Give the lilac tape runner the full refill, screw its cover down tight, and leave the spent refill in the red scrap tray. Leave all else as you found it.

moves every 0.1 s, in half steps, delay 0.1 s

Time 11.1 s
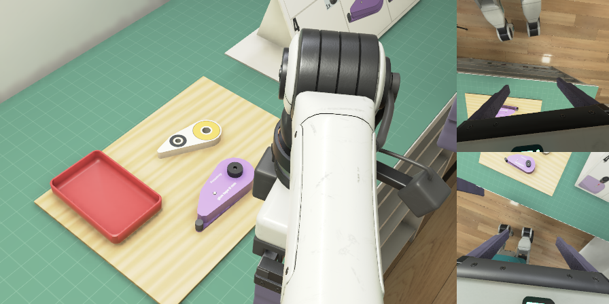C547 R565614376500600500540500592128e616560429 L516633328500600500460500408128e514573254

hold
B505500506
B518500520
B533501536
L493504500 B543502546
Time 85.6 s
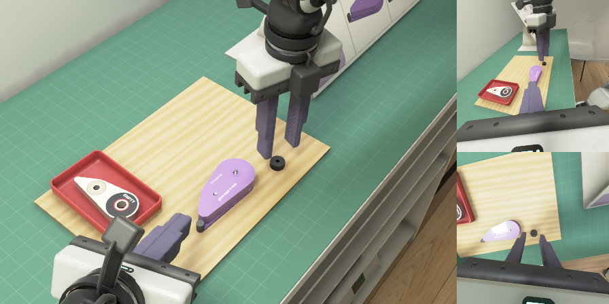C547 R518655396500600500584500554037e576581443 L487643353527549583595500469000e503609230

hold
hold
R501518503
R501534503
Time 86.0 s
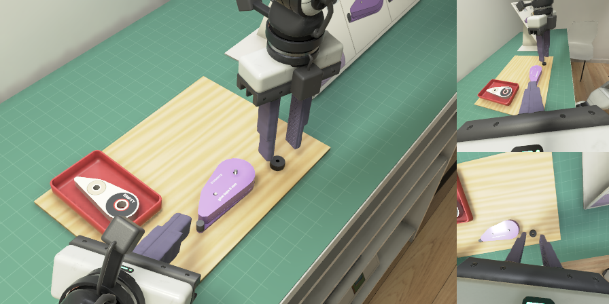C547 R518655396500600500584500554037e576582443 L487643353527549583595500469000e503609230

R500540500e497506501
R500534500
R500518500
R500506500
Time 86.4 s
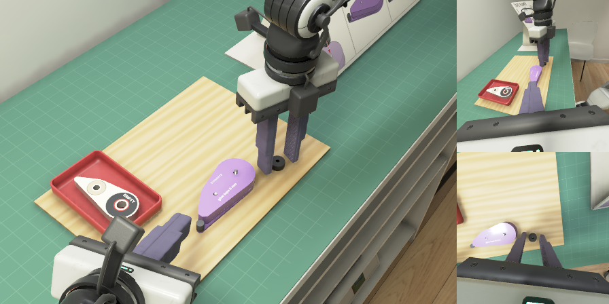C547 R518663396500600500584500554037e575583443 L487643353527549583595500469000e503609230

hold
R500500500500500500464
hold
hold
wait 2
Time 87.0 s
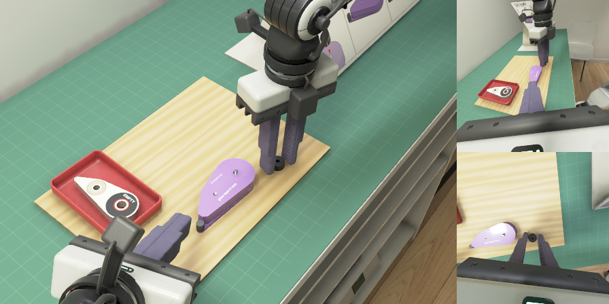C547 R518664396500600500584500554028e575584443 L487643353527549583595500469000e503609230

hold
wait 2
R500486500 L505508510
R500470500 L509520523
R498462499 L512532536
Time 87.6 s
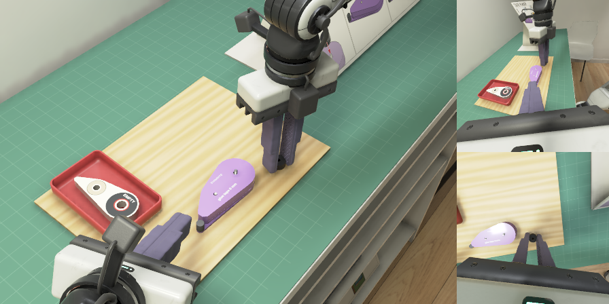C547 R518663396500600500584500554020e576583443 L487644354527549583595500469000e503609231

R495462497 L514538545
R477472488 L512532536
R457482477 L508520524
R442492468 L502510511
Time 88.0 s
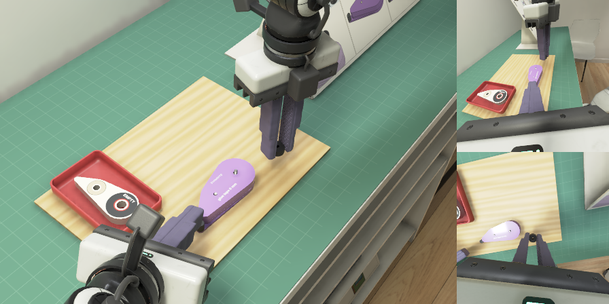C547 R516655395500600500584500554020e574581442 L490651363528549583595500469000e501613238

R435500465 L501504503
R451510473
R474516485
R492512495
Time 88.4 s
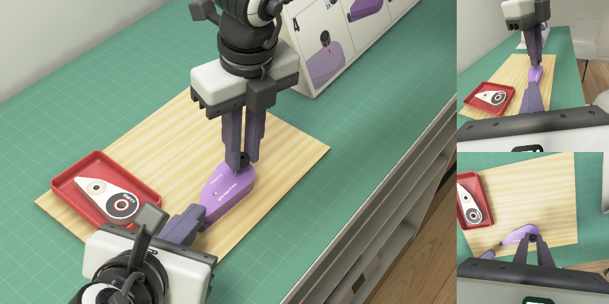C547 R503655388501600500584499554020e561580435 L490652364527549583595500469000e501614239

R498504499
hold
hold
R500502500
R500504500
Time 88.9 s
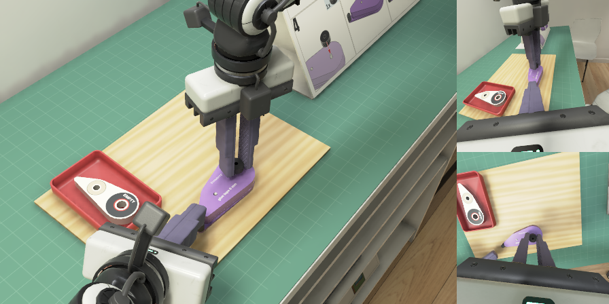C547 R502657388500600500584500554020e561580434 L490652364527549583595500469000e501614239

R500506500
R500506500
R500506500
R500506500
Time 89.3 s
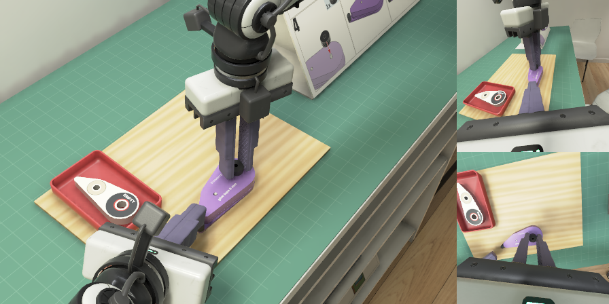C547 R502658388500600500584500554020e560581434 L490652364527549583595500469000e501614239

R500504500e499492497
Re501492498
hold
hold
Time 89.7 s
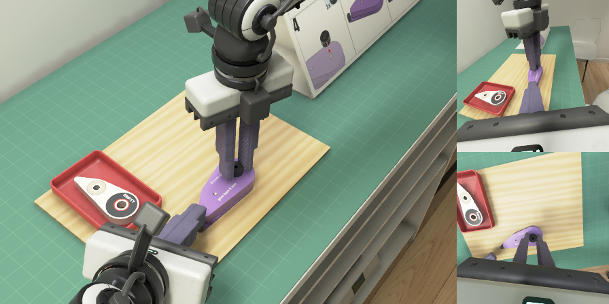C547 R502658388500600500584500554020e560580434 L490652364527549583595500469000e501614239

hold
L505502518
L511502535e494496527
L516506549e493496541
L517508551e495498542
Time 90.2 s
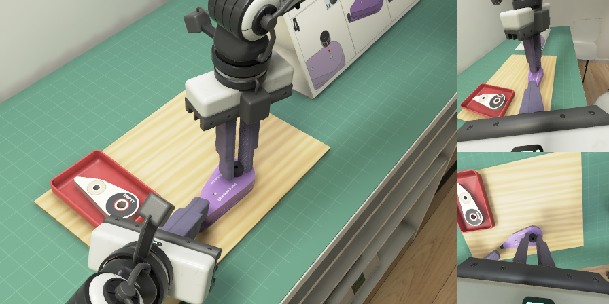C547 R502658388500600500584500554020e560580434 L492653368527549583595500469000e501613242

L512514536
L505518518
L501514506
hold
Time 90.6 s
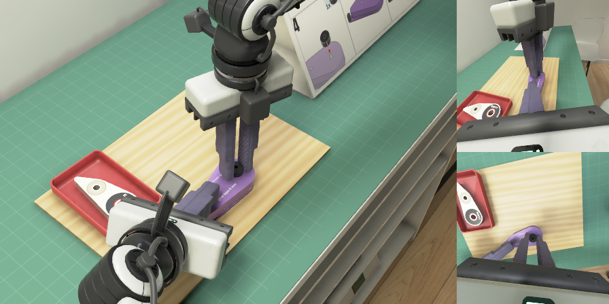C547 R502658388500600500584500554020e560580434 L494656376527549583595500469000e500614249

hold
hold
L498504499
L498508499
L500512500
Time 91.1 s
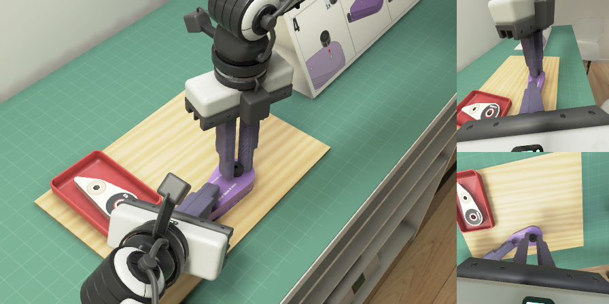C547 R502658388500600500584500554020e560580434 L494657376527549583595500469000e500615249

L500516500
L501518498500500500500
hold
hold
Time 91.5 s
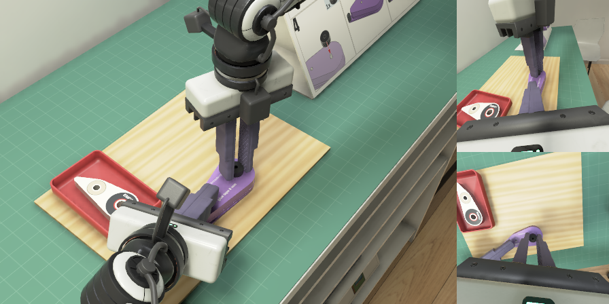C547 R502658388500600500584500554020e560580434 L494657376527547584595501469000e501616249

L501518498
hold
R499502502500524500500 L501520498
R499502502500566500500 L502524497
R499502502500592500500 L502526497
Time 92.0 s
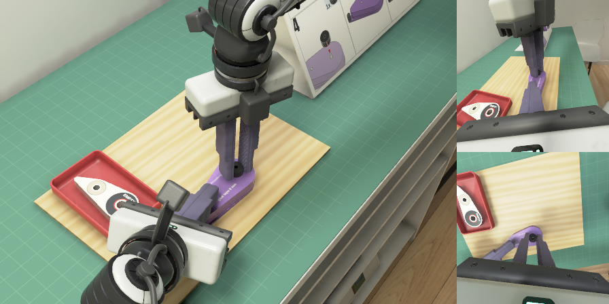C547 R502658388500600500588500547020e560580434 L494657376527546584595501469000e501617249

R499502502500600500500
R499502502500602500500e500486496 L502528497
R499502502500602500500 L502530497
R499502502500602500500 L502530497
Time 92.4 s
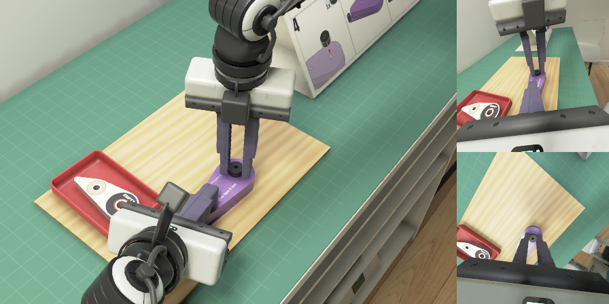C547 R502658388500600500597500475020e560578433 L494657376527546585595501469000e501618249

R499500502500600500500
R499500502500600500500
R499500502500602500500e499484494
R499500502500602500500
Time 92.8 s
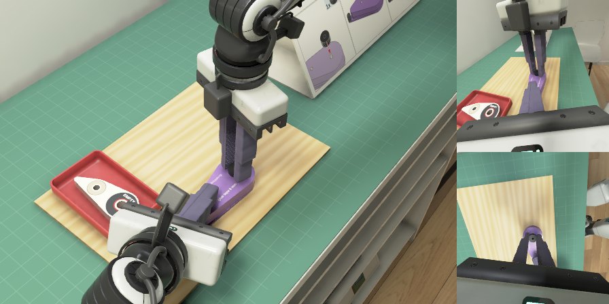C547 R502658387500600500551500414020e561577433 L494657376527545585595501469000e501618249

R497500501500602500500
R499500502500602500500
R499500502500602500500e500484493
R499500502500602500500
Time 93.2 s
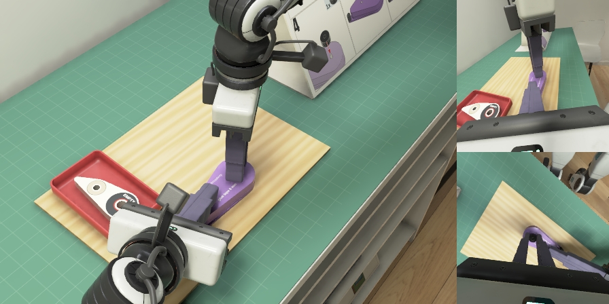C547 R502658387500600500485500401020e560574432 L494657376527545585595501469000e501618249

R499500502500602500500
R499500502500600500500
R499500502500600500500e500484493
R499500502500602500500
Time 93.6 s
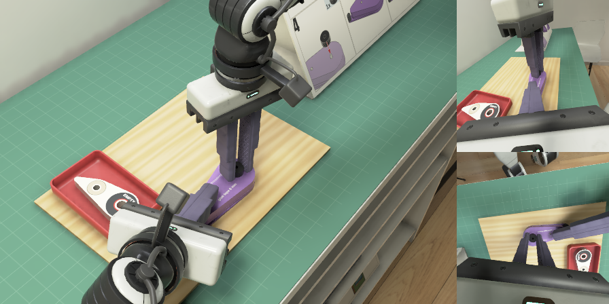C547 R502659387500600500414500449020e560571431 L494657376527545585595501469000e501618249

R499500502500602500500
R499500502500602500500
R499500502500602500500e501480491
R499500502500578500500
